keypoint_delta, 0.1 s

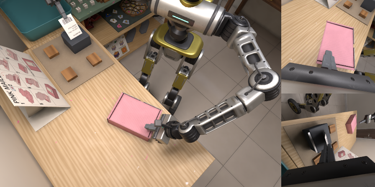R -351 753 799, 46 67 -58, 46 -74 -49, 0. L 88 805 225, -61 74 28, 41 0 91, 0. Base. Camera 920, 6 90 43, 100 -7 0

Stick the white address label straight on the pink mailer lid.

R503481497498503503502496498 L500501500 B500500500
